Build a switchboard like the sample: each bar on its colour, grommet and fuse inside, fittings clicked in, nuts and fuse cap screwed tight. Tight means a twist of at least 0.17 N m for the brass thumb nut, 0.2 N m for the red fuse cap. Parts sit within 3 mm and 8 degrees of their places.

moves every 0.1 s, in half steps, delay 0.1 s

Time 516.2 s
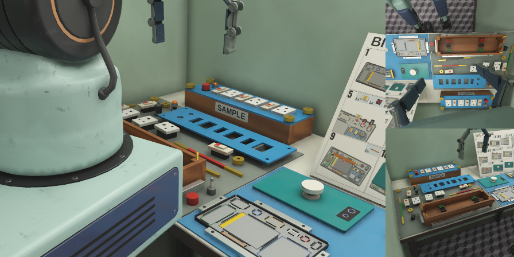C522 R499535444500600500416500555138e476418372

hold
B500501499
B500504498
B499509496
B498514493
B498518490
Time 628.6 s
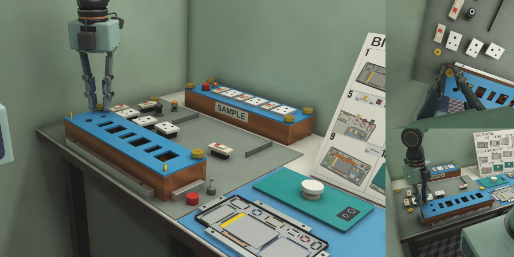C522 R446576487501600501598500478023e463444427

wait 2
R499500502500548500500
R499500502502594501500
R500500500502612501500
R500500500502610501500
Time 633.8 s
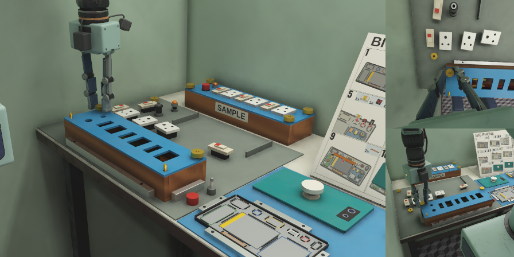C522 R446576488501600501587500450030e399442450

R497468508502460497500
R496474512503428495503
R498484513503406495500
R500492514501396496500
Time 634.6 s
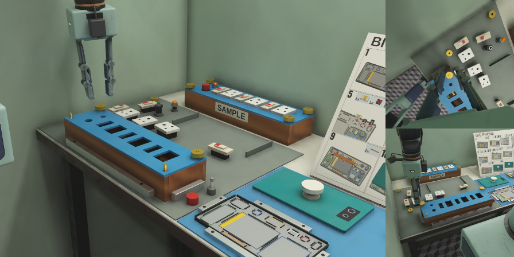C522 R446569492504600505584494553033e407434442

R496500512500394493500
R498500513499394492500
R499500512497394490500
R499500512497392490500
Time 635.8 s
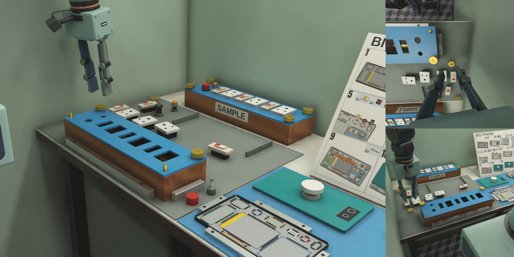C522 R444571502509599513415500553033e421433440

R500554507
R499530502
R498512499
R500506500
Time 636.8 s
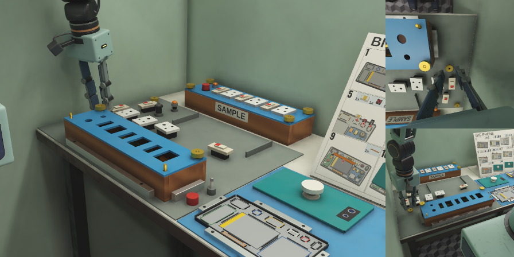C522 R443583503509598515415500553033e422440448

R500528500
R500534500
R500528500
R500516500
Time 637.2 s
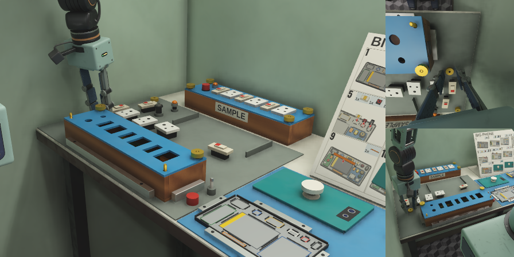C522 R443588503509598515415500553033e423443450

hold
hold
R498500499500500500481
hold
hold
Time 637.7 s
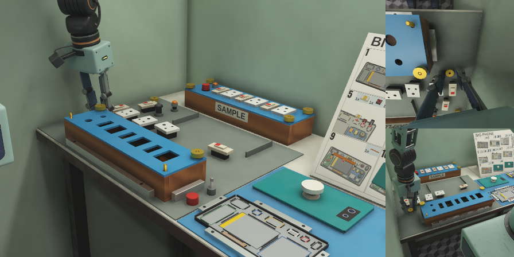C522 R443590504509598515415500553032e423444452

hold
hold
hold
hold
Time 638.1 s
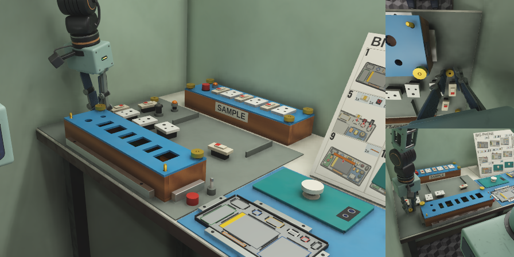C522 R443590503509598515415500553022e423444452

hold
R500486500
R501468498500498500500
R499442492498484499500
R496424482496466499500
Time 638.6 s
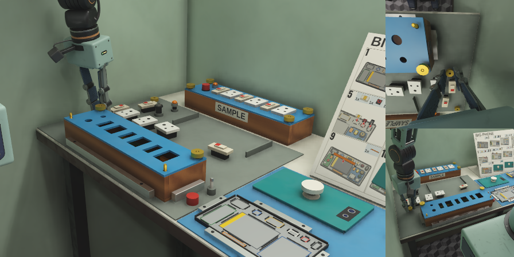C522 R443585503509598515414500551022e423442450

R490428466492440501500
R485444452492416501500
R482462446492404501500
R482476446493400503500
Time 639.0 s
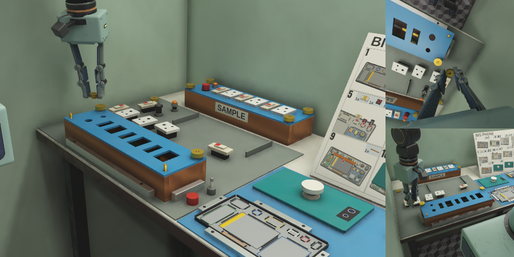C522 R441571495503599513400502504022e428432436

R481484447495400504500
R481486447498402506500
R482488446503402507500
R483494448505404506500
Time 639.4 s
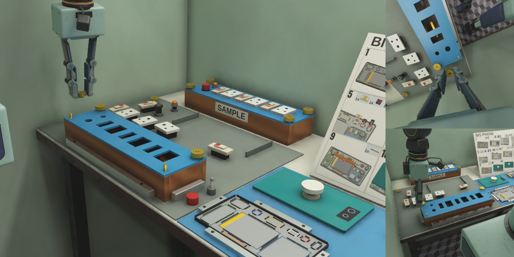C522 R436567483492599509424500435022e439428424

R486510458505418506500
R489524467504438505500
R493526483502468504500
R497520493502488501500
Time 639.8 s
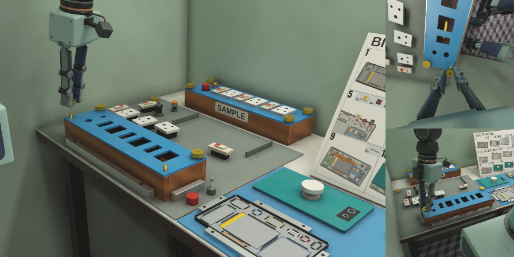C522 R434570475484599506469501405022e448429418

R498514499500498500500
R500506500
R502502501
hold
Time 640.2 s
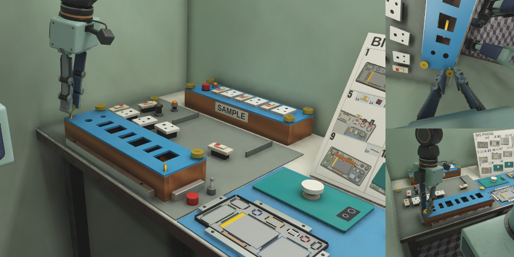C522 R433572474484598506471501404022e450431420

R500500500
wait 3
R500502500
R500504500499500502500
R500508500
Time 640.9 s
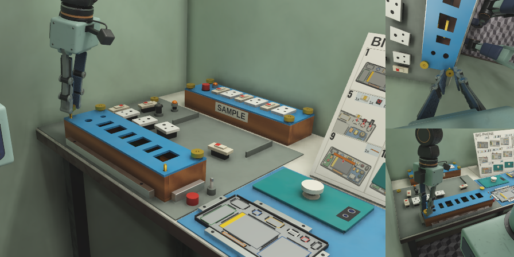C522 R434572474484598506470501404022e450431420

R500510500
hold
hold
hold
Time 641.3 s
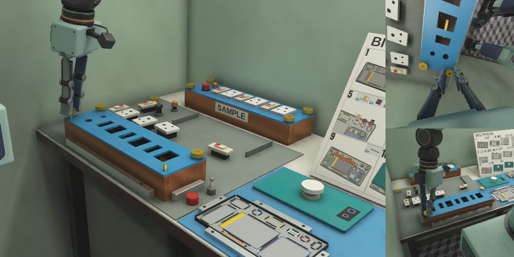C522 R433574474483598505470500404022e452433421

R500506500
R500512500
R500510500
hold
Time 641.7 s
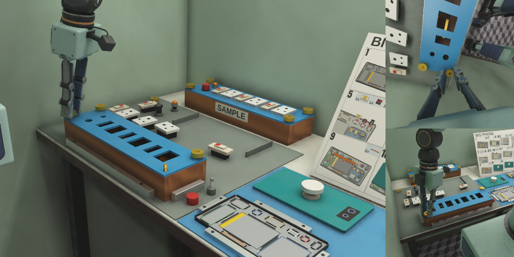C522 R434575474483598505470500404022e452433422

hold
R500500500500500500510
R500500500500500500507
hold
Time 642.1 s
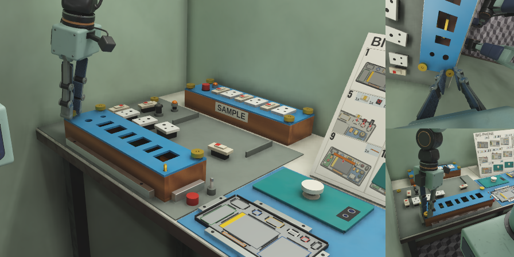C522 R434576474483598505470500404029e452433422

hold
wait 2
R500500500502484497500
R500500500505464493500
R497500500509438491500
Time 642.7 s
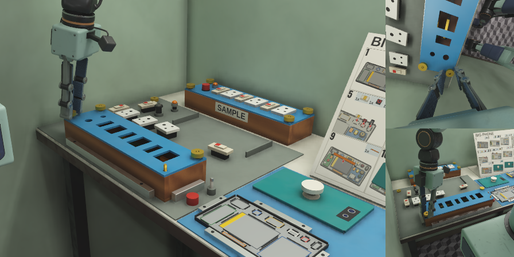C522 R434576474484599505475501403029e452433422

R497500500510416490500
R497500500509404487500e501502506
R497500500508404486500
R497500500507402487500
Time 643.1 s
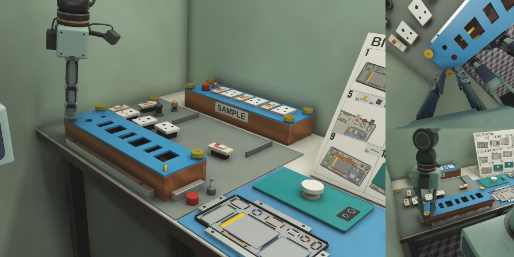C522 R433576474489599504532507406029e453434422

R497500500504402488500
R499500502503404490500
R499502502501408488500
R500500500499426492500
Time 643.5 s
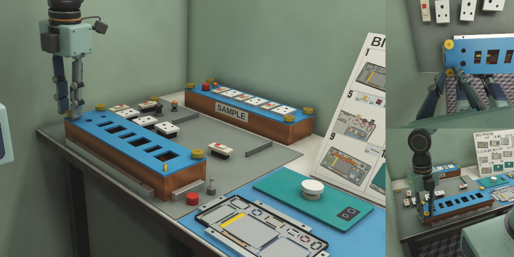C522 R432576475496600502588504452029e455436424

R497500500499452494500
R500500500500476497500
hold
hold
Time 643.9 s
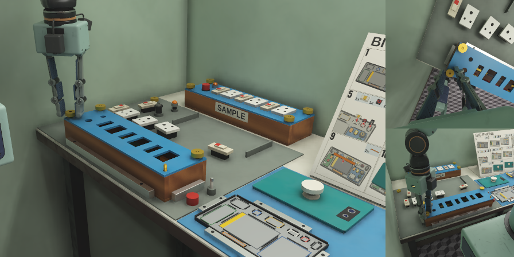C522 R432576475501600501599499490029e456437425

R500500500500502500485
hold
hold
hold
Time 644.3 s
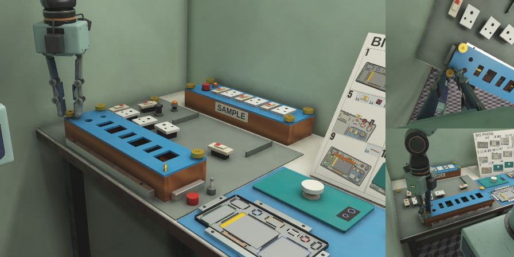C522 R432576475501600500599499490024e456437425

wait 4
R500502500
hold
hold
R498502499502548501500
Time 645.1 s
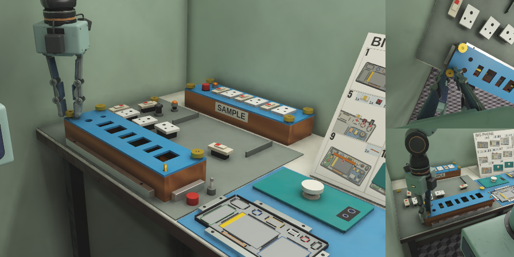C522 R432576475501600500599499490023e456437425

R498502499502598501500
R497502500502618501500
R497502500500618503500
R497502500500620503500
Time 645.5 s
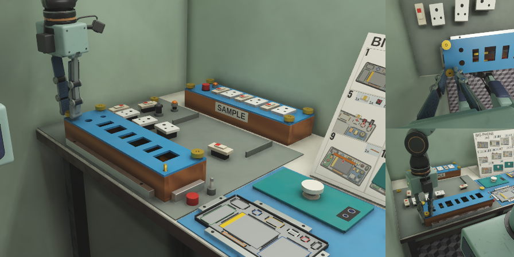C522 R432576475501600501571500429023e450434426

R497502500502620501500
R497502500502620501500
R497502500502618501500
R497502500502616501500
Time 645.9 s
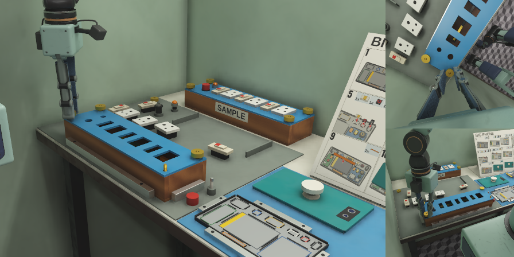C522 R432576475501600501489501401023e441431428

R497502500502618501500
R497502500502620501500
R497502500500620500500
R499502502500618500500
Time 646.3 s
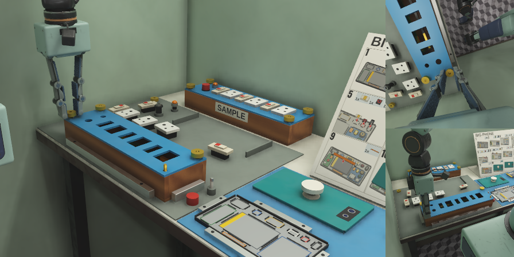C522 R432576475501600501416501446023e433429430

R499502502502618501500
R499502502502618501500
R499502502500618500500
R499502502500618500500
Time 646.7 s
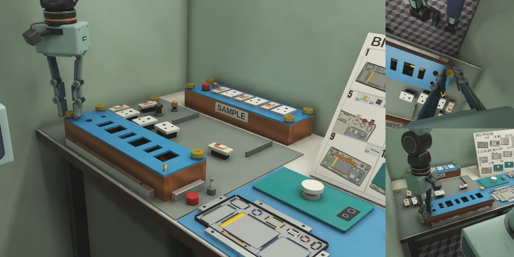C522 R432576475501600501405501530023e425429432

R499502502502618501500
R499502502502620501500
R499502502502618501500
R499502502502618501500
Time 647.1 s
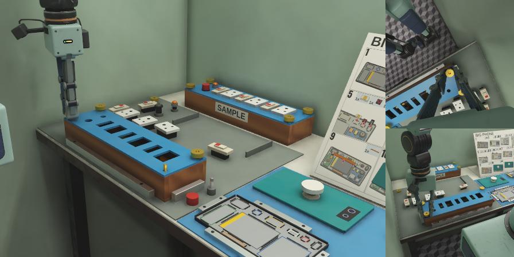C522 R432576475501600500464500593023e418429434

R499502502502618501500
R499502502500618500500
R499502502500618500500
R499502502501618498500
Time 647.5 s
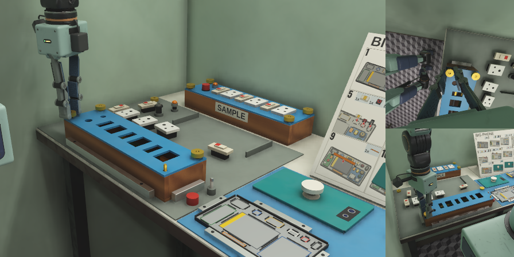C522 R433576475500600500549500587023e410430436

R499502502500618500500
R499502502500616500500
R497502500500616500500
R497502500500618500500
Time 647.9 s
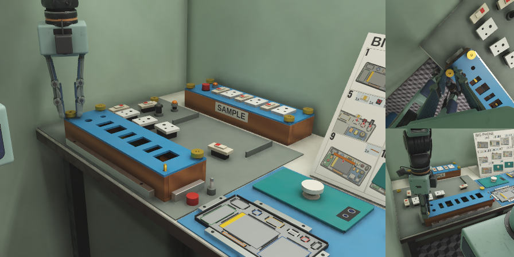C522 R433576475500600500598499518023e402432439

R497502500500612500500
R497502500500568500500
R497502500500524500500
hold
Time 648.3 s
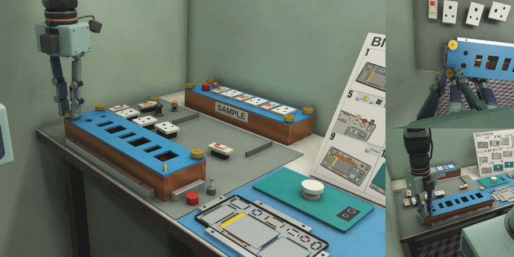C522 R433576475501600500589500455023e394434440

hold
R497502500500498500510
R497502500500498500507
hold
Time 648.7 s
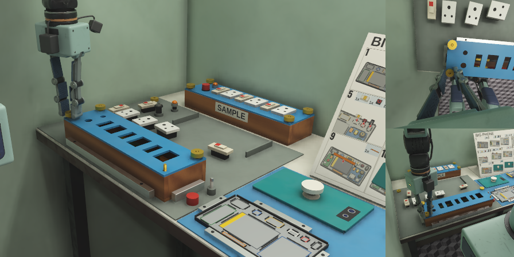C522 R432576475501600501589500454026e394434441

hold
R501500498500474500500
R501500498500426500500
R501500498500394500500
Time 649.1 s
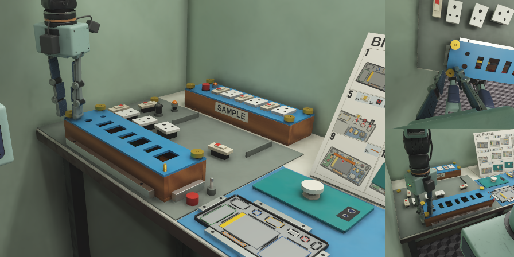C522 R432576475501600500595500468030e395434440

R500500500500382500500
R500500500500384500500
R502500501500382500500
R500500500500382500500
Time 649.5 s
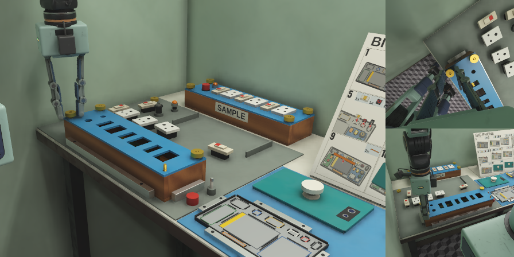C522 R432576475501600500585499552030e403431438

R500500500500382500500
R501500498500384500500
R500500500500384500500
R500500500500382500500
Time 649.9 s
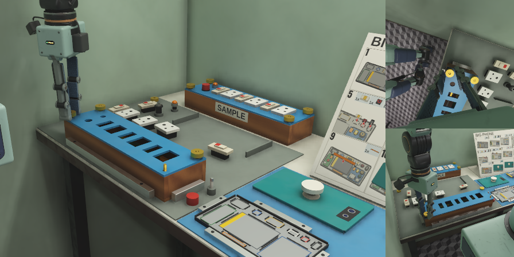C522 R432576475501600501514499599030e412429436

R500500500498380499500
R500500500498382499500
R500500500500382500500
R500500500500384500500
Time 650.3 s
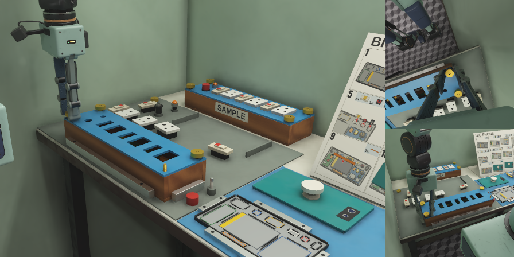C522 R432576475501600501432500573030e419429434

R500500500500382500500
R500500500498382499500
R500500500498384499500
R500500500500382500500
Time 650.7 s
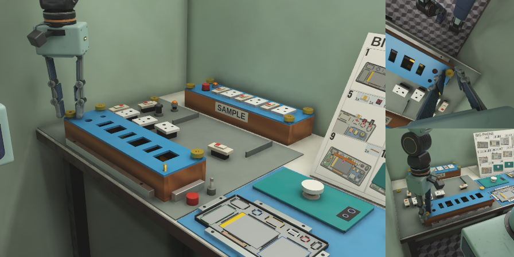C522 R432576475501600501400501493030e427429432

R501500498499382502500
R501500498498380499500
R499500502498382499500
R497500500500384500500
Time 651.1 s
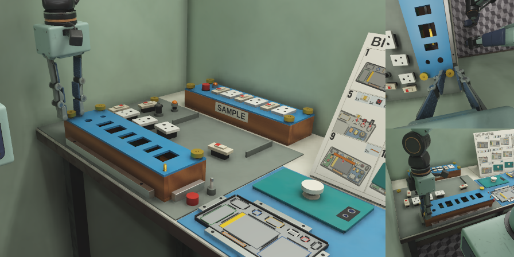C522 R432576475501600501443501418030e435430430

R501502498500384500500
R501502498500384500500
R500500500498382499500
R500500500498380499500e536514491
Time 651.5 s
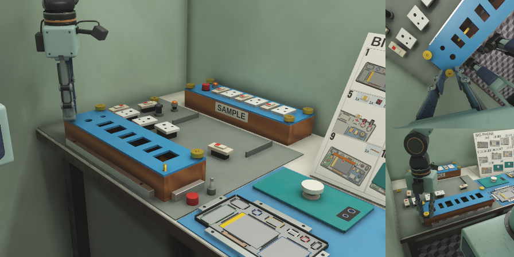C522 R432576475501600501526501404030e443432428

R500500500500382500500
R500500500500384500500
R500500500498382499500
R500500500498408499484
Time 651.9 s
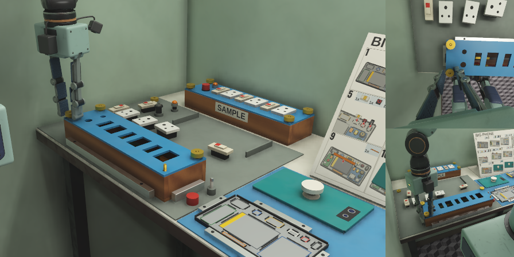C522 R432576475501600501592500460030e452435426

R500500500500456500500
hold
hold
hold
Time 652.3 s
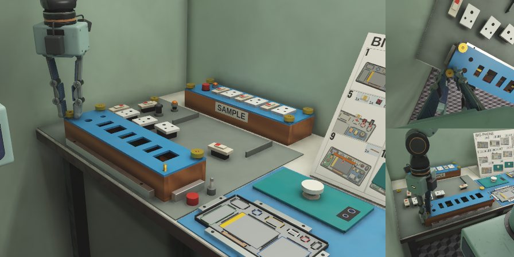C522 R432576475501600501599499489022e456438425

R500500500500500500500
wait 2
R500500500500550500500
R500502500502598501500
R500502500502616501500
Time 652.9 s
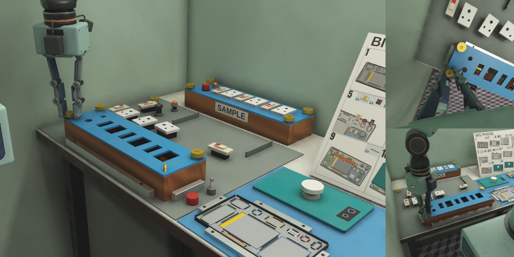C522 R432576475501600501597499475021e455437425

R500502500502618501500
R500500500502618501500
R500500500502618501500
R500500500502618501500
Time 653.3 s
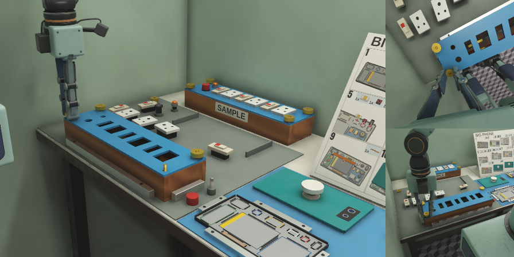C522 R432576475501600501543500410021e446433427

R500500500500618500500
R500500500500618500500
R500500500500616500500
R500500500500616500500
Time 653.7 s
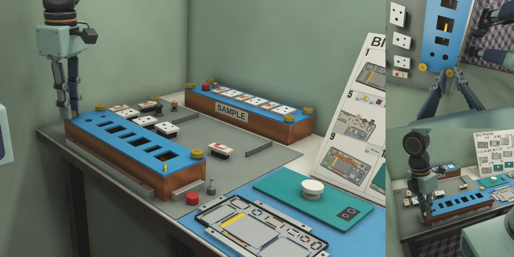C522 R432576475501600501457501410021e437430430

R500500500502618501500
R500500500502618501500
R500500500500618500500
R498500499500618500500
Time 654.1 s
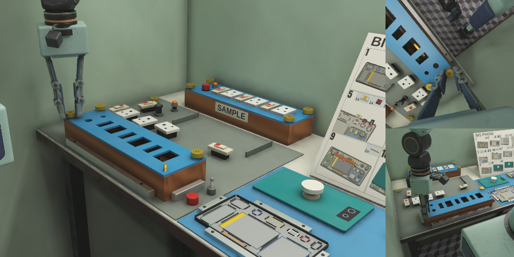C522 R432576475501600501403501476021e429429432

R498500499500618500500
R498500499500618500500
R500500500502618501500
R498500499502616501500
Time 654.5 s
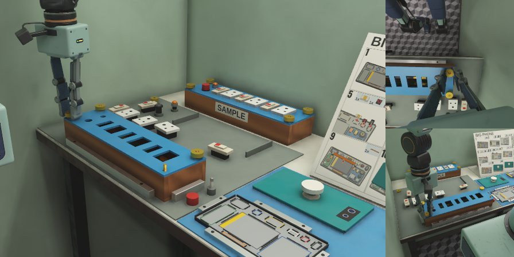C522 R432576475501600500420501561021e421429434

R498500499502618501500
R497500500500618500500
R497500500500616500500
R497500500500618500500
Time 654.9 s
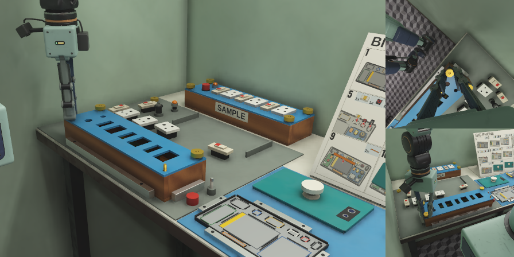C522 R433576475501600500496500600021e414429436

R498500499502616501500
R500500500502618501500
R499500502500618500500
R499500502500618500500
